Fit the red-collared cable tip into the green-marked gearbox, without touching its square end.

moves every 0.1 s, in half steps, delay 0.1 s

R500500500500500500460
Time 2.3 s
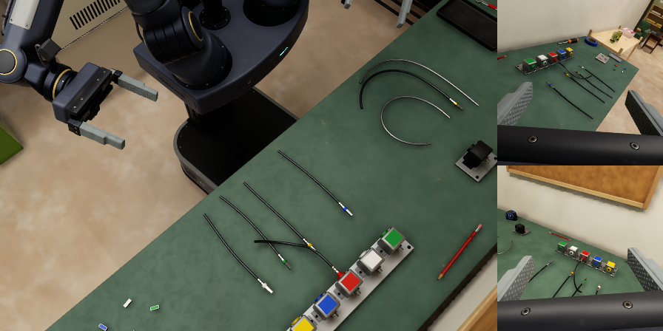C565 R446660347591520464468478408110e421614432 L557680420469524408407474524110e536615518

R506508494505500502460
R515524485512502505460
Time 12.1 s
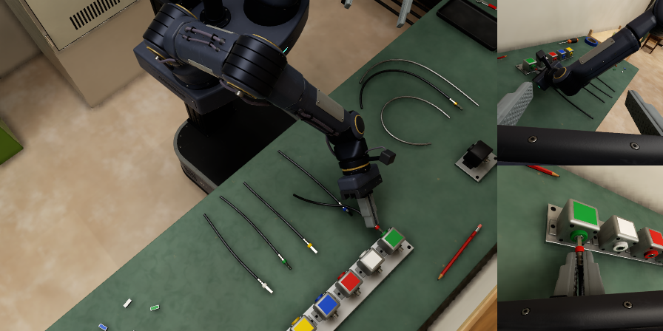C565 R559747325528553420437447443006e494654369 L557680420469524408407474524110e536615519

R508498489
R506498490
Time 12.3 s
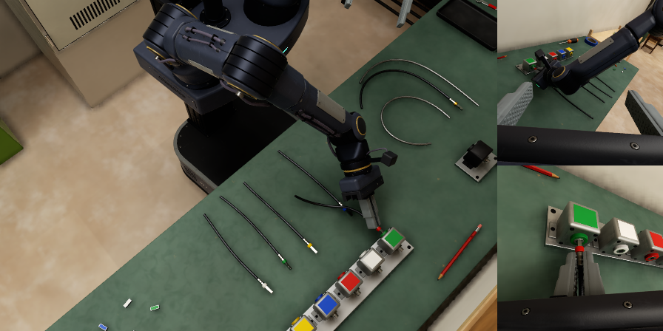C565 R560747324528553420438446443006e495655368 L557680420469524408407474524110e536615519

R507498492
R508498489
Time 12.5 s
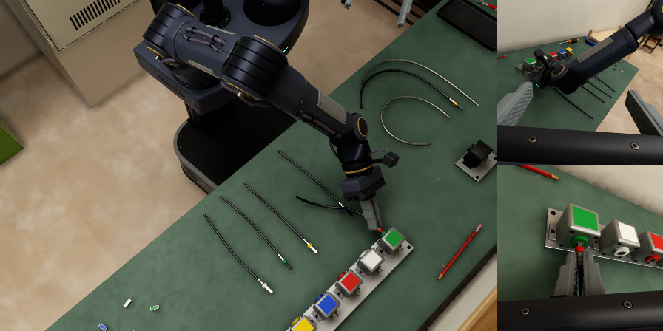C565 R561746323528553420437447443006e495655368 L557680420469524408407474524110e536615519

R508498489
hold
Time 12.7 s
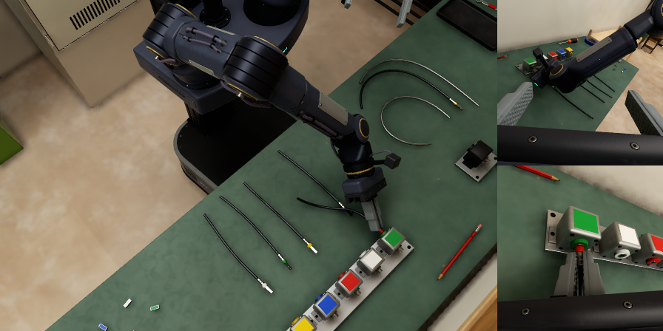C565 R561746322528553420437447443006e495655368 L557680420469524408407474524110e536615519

hold
R501498497
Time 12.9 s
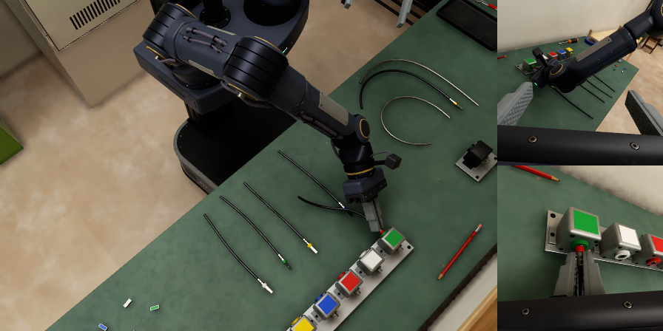C565 R561746322528553420437447443006e495655368 L557680420469524408407474524110e536615519

R497498499
R496498502
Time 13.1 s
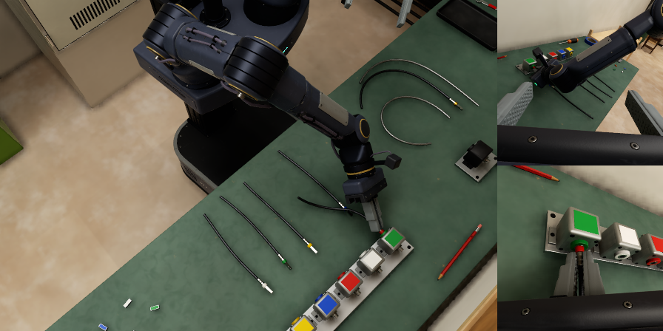C565 R561746322528553420437447443006e495655368 L558680420469524408407474524110e536615519

hold
hold
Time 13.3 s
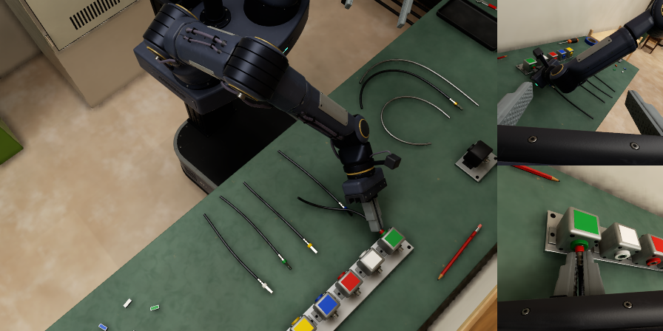C565 R561747322528553420437447443006e495655368 L558680420469524408407474524110e536615519

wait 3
R496498502500500500534
hold
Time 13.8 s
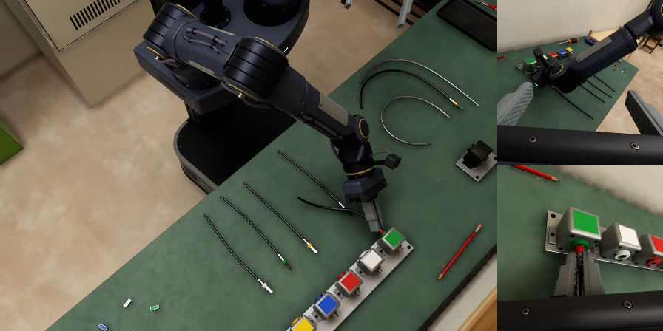C565 R561747322528553420437447443006e495655368 L557680420469524408407474524110e536615519

hold
hold
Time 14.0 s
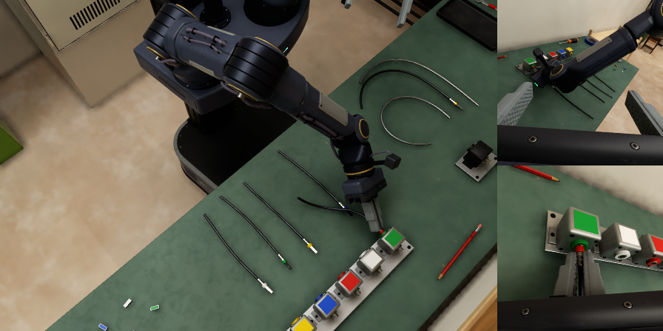C565 R561746323528553420438447443022e495655368 L557680420469524408407474524110e536615519

hold
hold
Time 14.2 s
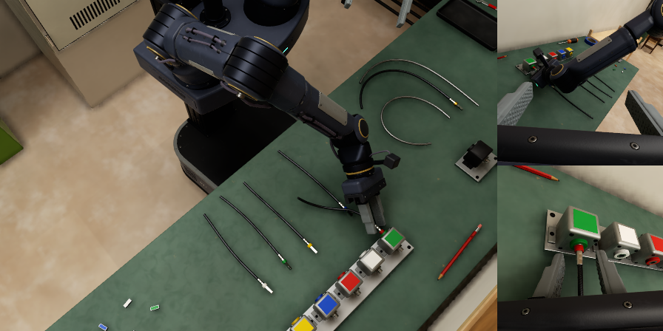C565 R561746323528553420437447443040e495655368 L557680420469524408407474524110e536615519

R499498503
R494490515
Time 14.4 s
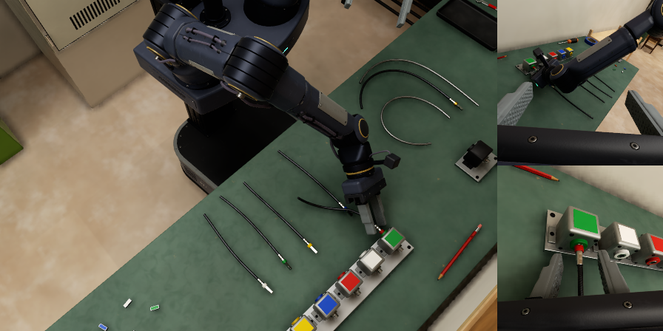C565 R561746323528553420438447443040e495655368 L557680420469524408407474524110e536615519

R489476529
R481456549
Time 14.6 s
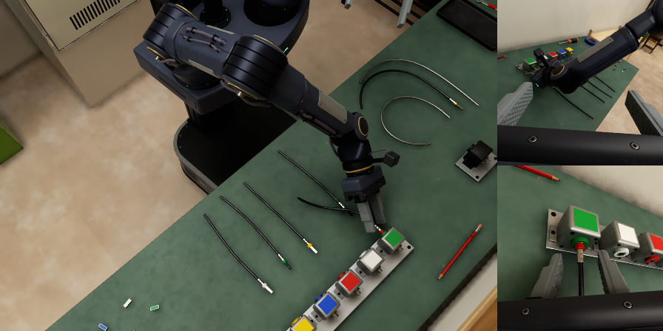C565 R560744325528553420438447443040e494653369 L557680420469524408407474524110e536615519

R477442565
R476432568
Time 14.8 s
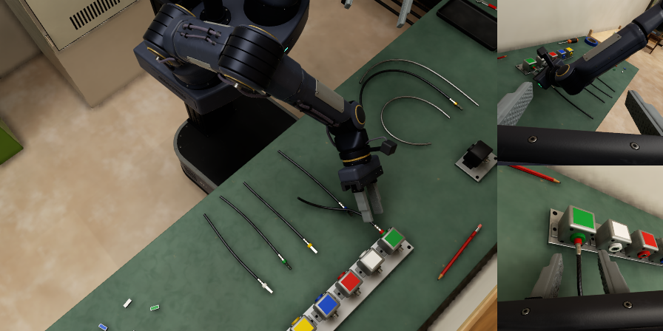C565 R558738332528553420438447443040e492647372 L557680420469524408407474524110e536615519

R478430560
R484442545
